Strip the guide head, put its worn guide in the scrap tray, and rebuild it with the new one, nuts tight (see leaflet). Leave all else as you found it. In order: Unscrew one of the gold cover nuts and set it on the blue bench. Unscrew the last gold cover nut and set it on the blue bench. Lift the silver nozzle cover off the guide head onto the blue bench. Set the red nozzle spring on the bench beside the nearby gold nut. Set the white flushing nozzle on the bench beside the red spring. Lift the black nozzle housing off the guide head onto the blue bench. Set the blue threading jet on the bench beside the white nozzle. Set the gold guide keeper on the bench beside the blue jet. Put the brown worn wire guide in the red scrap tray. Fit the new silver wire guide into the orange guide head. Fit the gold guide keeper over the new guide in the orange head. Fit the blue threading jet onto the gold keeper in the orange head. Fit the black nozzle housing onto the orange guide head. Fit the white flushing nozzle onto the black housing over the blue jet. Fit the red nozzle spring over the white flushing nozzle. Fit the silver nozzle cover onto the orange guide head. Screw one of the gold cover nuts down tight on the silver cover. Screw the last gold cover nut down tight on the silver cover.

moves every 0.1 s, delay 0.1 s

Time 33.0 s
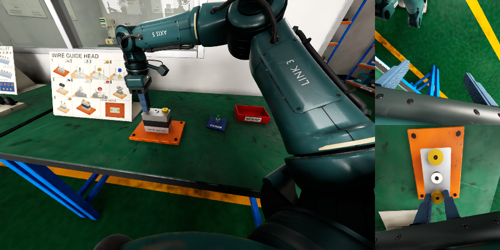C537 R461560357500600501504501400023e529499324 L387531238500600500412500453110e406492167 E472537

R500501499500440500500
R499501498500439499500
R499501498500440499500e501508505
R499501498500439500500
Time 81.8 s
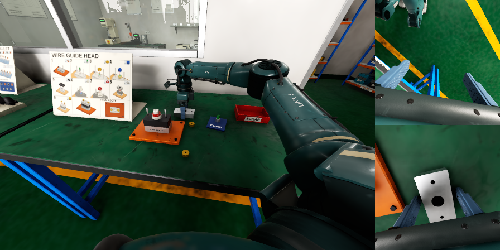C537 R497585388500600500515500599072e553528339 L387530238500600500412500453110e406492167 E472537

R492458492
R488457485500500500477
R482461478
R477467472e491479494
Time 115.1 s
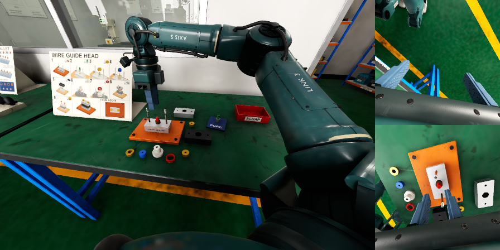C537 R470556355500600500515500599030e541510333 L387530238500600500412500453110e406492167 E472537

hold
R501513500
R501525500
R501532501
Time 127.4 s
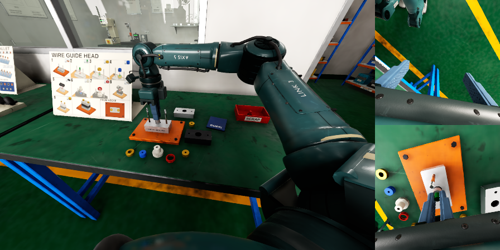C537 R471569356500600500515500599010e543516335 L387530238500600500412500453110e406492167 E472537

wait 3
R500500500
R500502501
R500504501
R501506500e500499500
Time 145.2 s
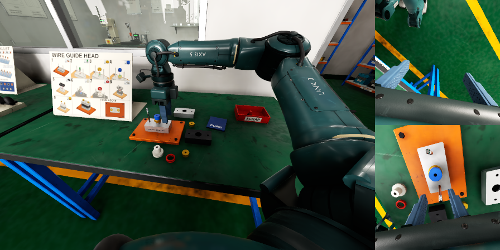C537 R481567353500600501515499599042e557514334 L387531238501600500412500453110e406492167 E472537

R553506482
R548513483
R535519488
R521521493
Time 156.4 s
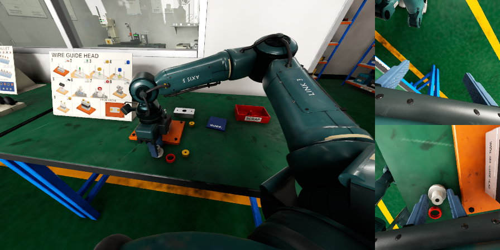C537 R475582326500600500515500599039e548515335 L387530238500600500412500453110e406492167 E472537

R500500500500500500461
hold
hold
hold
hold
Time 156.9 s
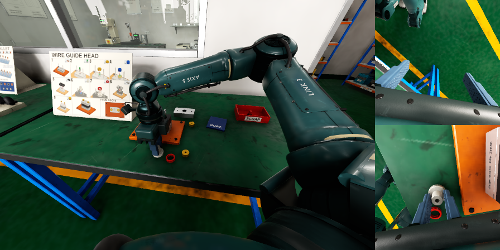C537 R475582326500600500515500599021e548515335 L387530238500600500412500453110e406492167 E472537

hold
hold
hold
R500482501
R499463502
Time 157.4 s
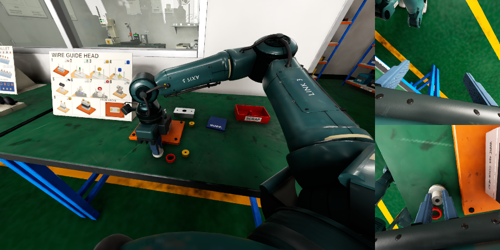C537 R475582326500600500515500599020e548515335 L387530238500600500412500453110e406492167 E472537

R499450506e503479491
R498447511e501479490
R497450520e498484492
R496460529e494490495
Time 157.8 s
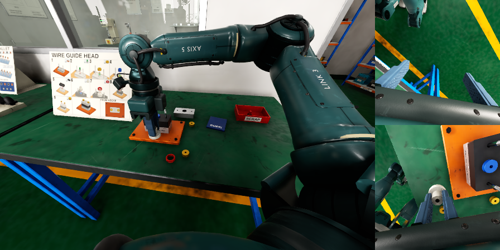C537 R474561329499600500515500599020e550507332 L387530238500600500412500453110e406492167 E472537

R495475540e490497499
R494489546e487503502
R494501547
R495508541
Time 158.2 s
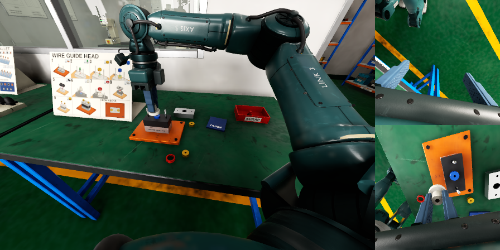C537 R472552346500600499515501599020e546506331 L387531238500600500412500453110e406492167 E472537

R497516527
R498522513
R499521505
R500515501
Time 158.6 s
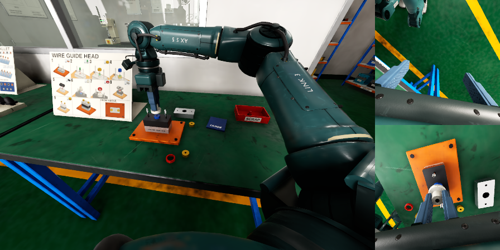C537 R471559355500600500515500599020e542511333 L387531238500600500412500453110e406492167 E472537

R500507500
hold
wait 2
R500501500
hold
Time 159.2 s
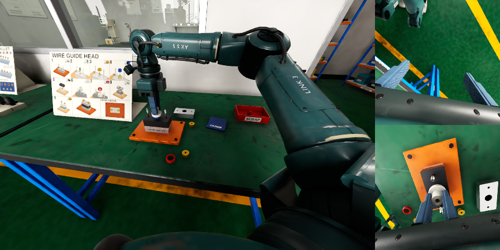C537 R471562356500600500515500599020e543512334 L387531238500600500412500453110e406492167 E472537

R500502500
R500504500
R500506500
R500506500
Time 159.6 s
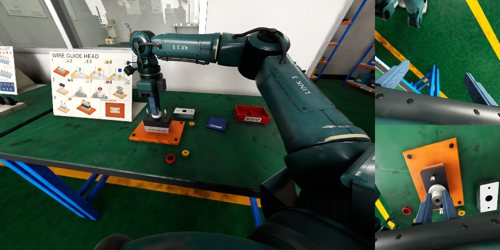C537 R471563356500600500515500599020e543513334 L387531238500600500412500453110e406492167 E472537

R500506500
R500504500
R500502500
hold
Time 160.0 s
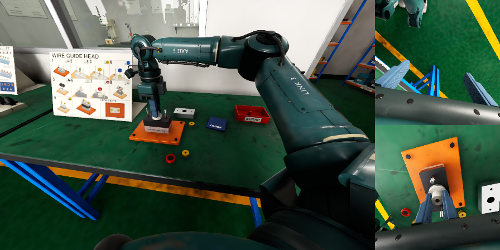C537 R471565356500600500515500599020e543514334 L387531238500600500412500453110e406492167 E472537

hold
R500500500
R499499500
hold
R499499501
hold
R500501500
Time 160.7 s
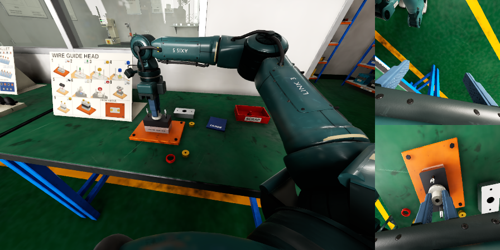C537 R470565356500600500515500599020e542514334 L387531238500600500412500453110e406492167 E472537

hold
R500501500
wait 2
R500500500500500500519
hold
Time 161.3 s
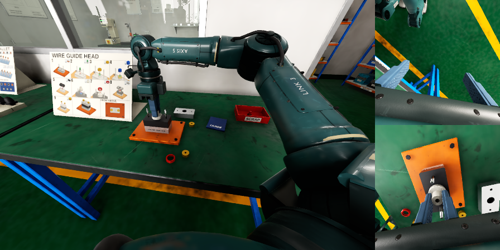C537 R470565356500600500515500599020e542514334 L387531238500600500412500453110e406492167 E472537

hold
hold
hold
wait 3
R500490500
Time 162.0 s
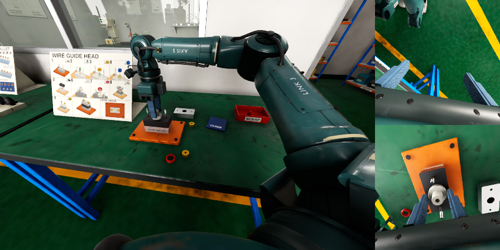C537 R470565356500600500515500599039e542514334 L387531238500600500412500453110e406492167 E472537

R500480499
R502479494
R505487488500500500510
R511493476
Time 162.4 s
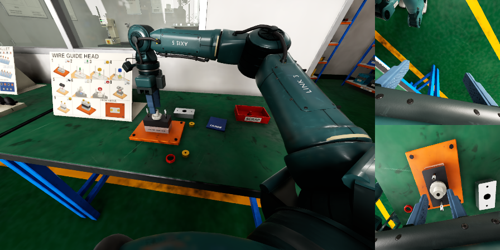C537 R471559355500600500515500599039e542511333 L387531238500600500412500453110e406492167 E472537

R516497464e523490496
R519499456e526490495
R520502453e525493495
R520508453e522497496
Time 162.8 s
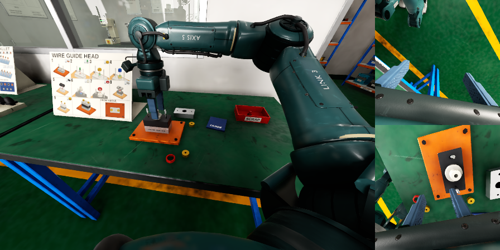C537 R477557342500600501515499599049e551508332 L387531238501600500412500453110e406492167 E472537

R519515456e519500498
R516526464499500499500e513505501
R512534474e507508503
R507537484
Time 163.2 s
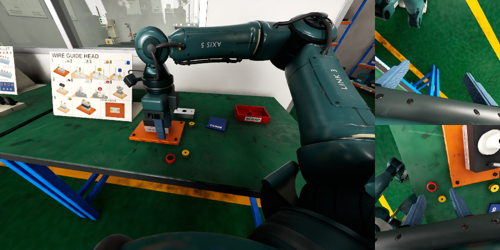C537 R484563324500600501515499599049e559507331 L387531238500600500412500453110e406492167 E472537

R503531492499500500500
R501519497
hold
hold
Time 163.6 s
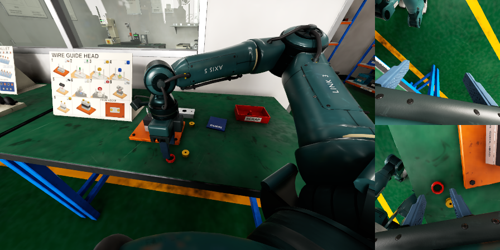C537 R486575319500600500515500599049e559511333 L387530238501600500412500453110e406492167 E472537

hold
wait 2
R500500501
hold
hold
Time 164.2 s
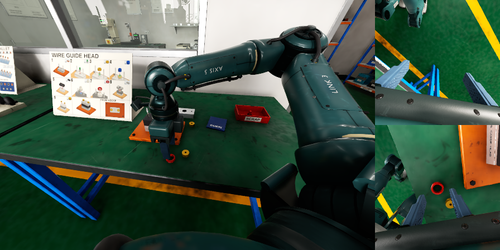C537 R486576320500600500515500599049e560511333 L387530238500600500412500453110e406492167 E472537

hold
R500508500
R501517500
R501521500
R500520500
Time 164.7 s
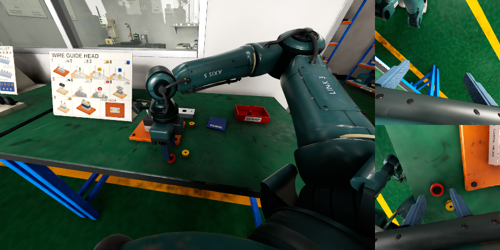C537 R486578320500600500515500599049e559513333 L387530238500600500412500453110e406492167 E472537

R500515500
R500510499
R500505500
R500502500
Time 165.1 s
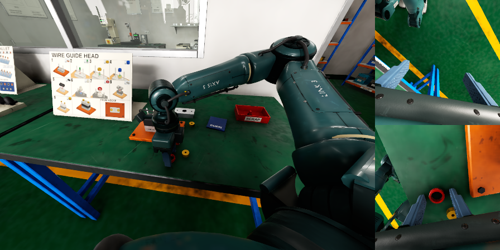C537 R486585320500600500515500599049e558516335 L387530238500600500412500453110e406492167 E472537

hold
R500500500500500500460
R500500500500500500460
R500500500500500500460
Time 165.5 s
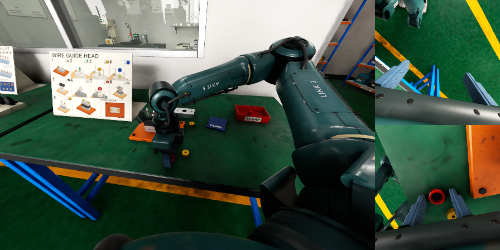C537 R486586320500600500515500599044e558516335 L387530238500600500412500453110e406492167 E472537

R500500500500500500465
hold
hold
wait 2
R500482501
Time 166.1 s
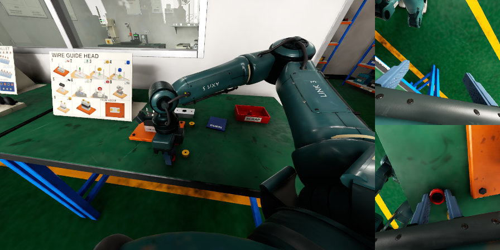C537 R486586320500600500515500599030e558516335 L387530238500600500412500453110e406492167 E472537

R499464503e504484493
R496451507e504479491
R494449511e500481491
R490451520e495484493
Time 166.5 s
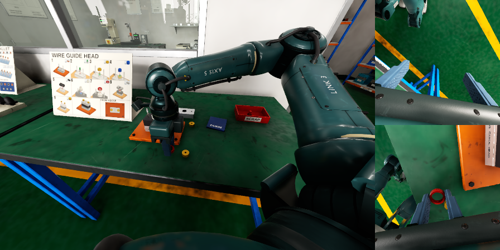C537 R486576321500600500515500599030e560511333 L387531238500600500412500453110e406492167 E472537

R487458529e489489496
R483472539e483494499
R480485546
R478495550501500500500
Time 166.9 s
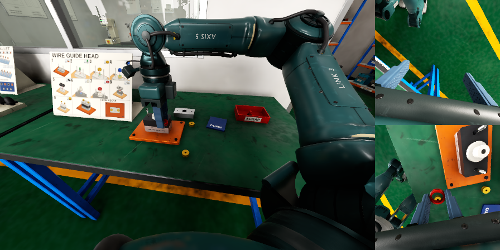C537 R481556333500600499515501599030e555506331 L387531238500600500412500453110e406492167 E472537

R478501550
R482505541
R487508529
R494510516
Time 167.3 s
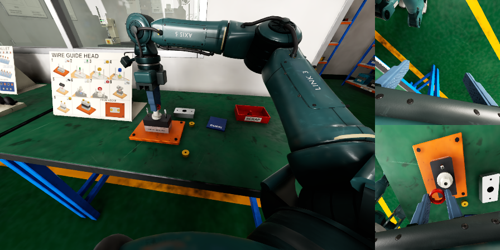C537 R472555352500600499515501599030e544509332 L387530238500600500412500453110e406492167 E472537

R498511507
hold
R500503500
hold
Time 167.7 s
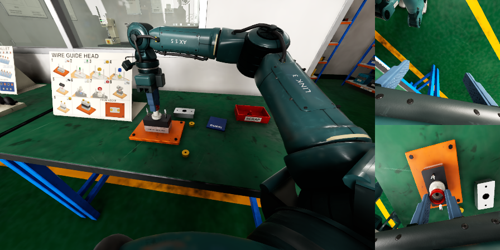C537 R470559356500600500515500599030e541511333 L387530238500600500412500453110e406492167 E472537

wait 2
R500501500
R501502499
R501504499
R500505500
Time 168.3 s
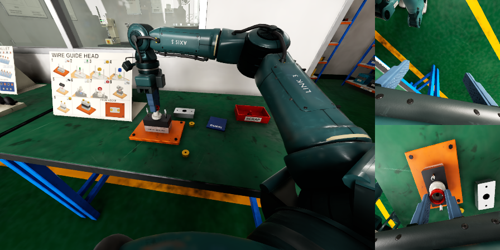C537 R471559356500600500515500599030e542511333 L387530238500600500412500453110e406492167 E472537

R500506500
R500506500
R500506500
R500506500
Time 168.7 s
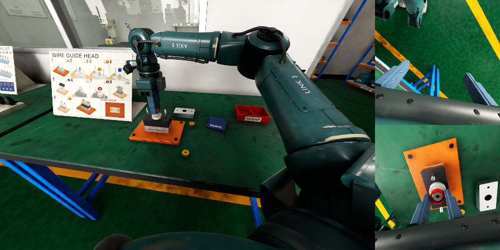C537 R471561356500600500515500599030e542512334 L387530238500600500412500453110e406492167 E472537

R500506500
R500506500
R500506500
R500506500
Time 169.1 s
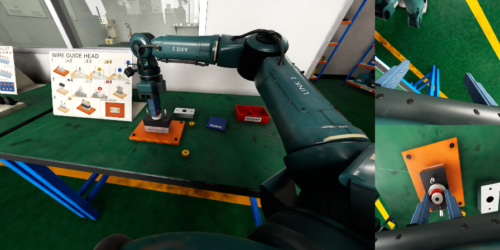C537 R471564356500600500515500599030e542513334 L387530238500600500412500453110e406492167 E472537

hold
R500502500
hold
hold
R500501500500500500519
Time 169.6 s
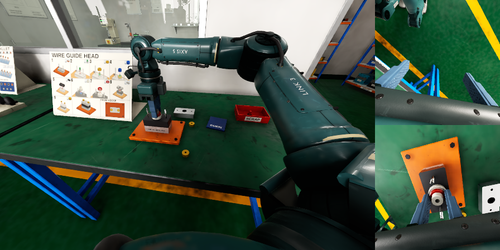C537 R471565356500600500515500599030e542514334 L387530238500600500412500453110e406492167 E472537

R500500500
hold
hold
hold
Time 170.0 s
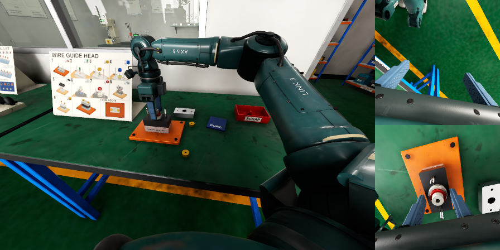C537 R471565356500600500515500599049e542514334 L387530238500600500412500453110e406492167 E472537

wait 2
R500495500
R500492500500500500460
R499494500500500500460
R499498500500500500460
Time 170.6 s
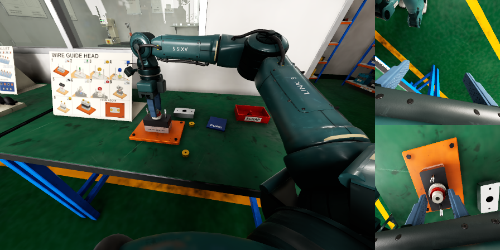C537 R471563356500600500515500599038e542513334 L387530238500600500412500453110e406492167 E472537

R500500500500500500466
hold
hold
hold
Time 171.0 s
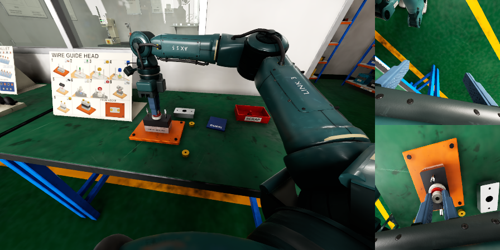C537 R471563356500600500515500599020e542513334 L387530238500600500412500453110e406492167 E472537

hold
hold
hold
R500501499
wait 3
R500501500500500500519
hold
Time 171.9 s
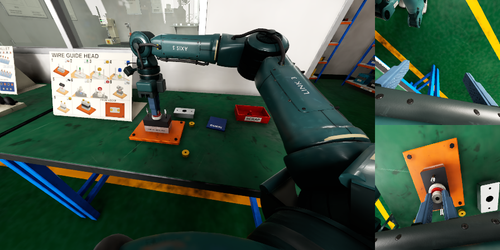C537 R471563356500600500515500599020e542513334 L387530238500600500412500453110e406492167 E472537

hold
hold
hold
hold
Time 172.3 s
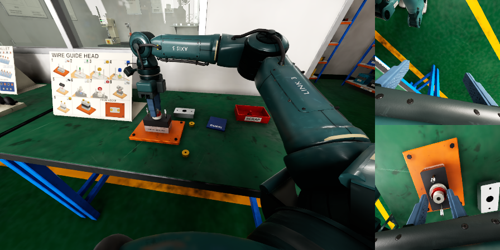C537 R471563356500600500515500599039e542513334 L387530238500600500412500453110e406492167 E472537

R500499500
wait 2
R500500500
hold
R500495500
R501487501e499491496
R504481506
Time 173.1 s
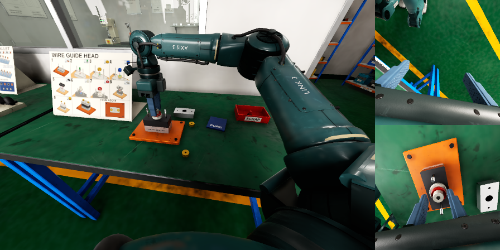C537 R471562356500600500515500599039e542513334 L387530238500600500412500453110e406492167 E472537

R510482513
R519488523500500500533
R526494533
R530498538
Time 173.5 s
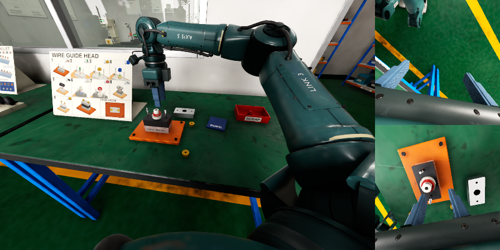C537 R476555363500600500515500599048e544510333 L387530238500600500412500453110e406492167 E472537

R532501540
R531507538
R529515536501500500500
R524525530
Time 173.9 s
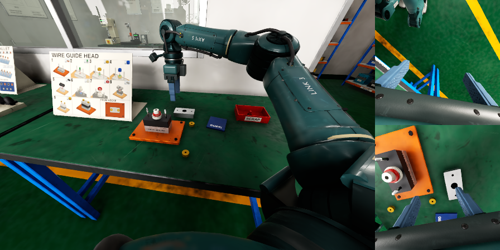C537 R489557379500600499515501599072e548514334 L387530238500600500412500453110e406492167 E472537

R519534524
R512537515
R507535508
R502525502
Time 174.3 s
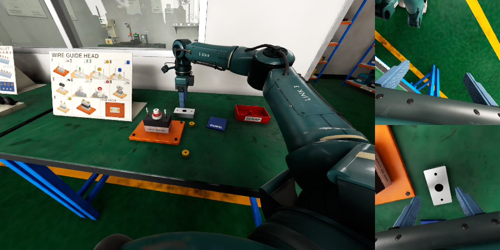C537 R496571388500600500515500599072e551521337 L387530238500600500412500453110e406492167 E472537

R500512500
hold
hold
R500512500
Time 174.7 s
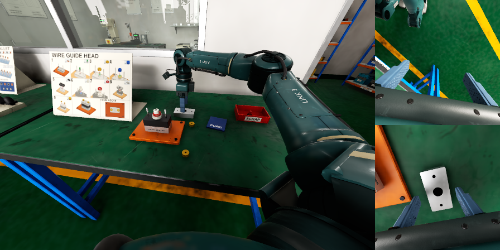C537 R496576388500600500515500599072e553523338 L387530238500600500412500453110e406492167 E472537

R501524501e501507502
R501526500
R500517500
R500508500
